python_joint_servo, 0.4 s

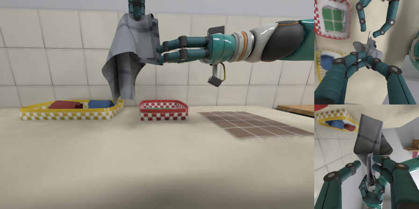R joints 67 78 -36 126 142 -19 -150, 464 -38 994, 20 98 -9, -98 20 0, 26, tips 0 -22 145, 12 21 146, -12 20 146. L joints 144 48 -74 86 -62 105 -98, 465 27 1083, 0 0 -100, -99 -12 0, 0, tips 0 7 144, 12 -8 146, -12 -7 145. Torso joints 358. Base. Head -3 12. Camera 185 -5 933, 98 -5 -21, -5 -100 0
right.servo_j([1.161, 1.359, -0.634, 2.205, 2.482, -0.333, -2.610])
right.gripper.move(0.026)
right.move_thumb(0.000, -0.022, 0.145)
right.move_index(0.012, 0.021, 0.146)
right.move_middle(-0.012, 0.020, 0.146)
left.servo_j([2.520, 0.835, -1.295, 1.500, -1.076, 1.828, -1.714])
left.gripper.move(0.000)
left.move_thumb(0.000, 0.007, 0.144)
left.move_index(0.012, -0.008, 0.146)
left.move_middle(-0.012, -0.007, 0.145)
torso.move(0.358)
base.move(0.000, 0.000, 0.000)
head.move(-0.051, 0.210)

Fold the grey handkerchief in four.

right.servo_j([1.203, 1.331, -0.670, 2.203, 2.398, -0.312, -2.528])
right.move_thumb(0.000, -0.022, 0.146)
right.move_index(0.012, 0.021, 0.147)
right.move_middle(-0.012, 0.021, 0.147)
left.gripper.move(0.001)
left.move_thumb(0.000, -0.002, 0.140)
left.move_index(0.012, 0.000, 0.143)
left.move_middle(-0.012, 0.000, 0.142)
